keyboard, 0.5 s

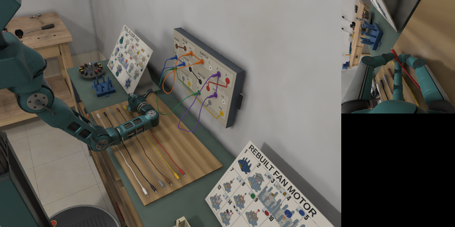R -198 880 1148, -46 55 70, 29 84 -46, 7, tips 0 -20 153, 8 5 154, -6 3 153. Base. Camera 1766, 1 63 77, 100 -2 0

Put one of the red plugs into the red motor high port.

> x3 thumb 0 8 -5 index -13 -7 -9 middle 13 -7 -8
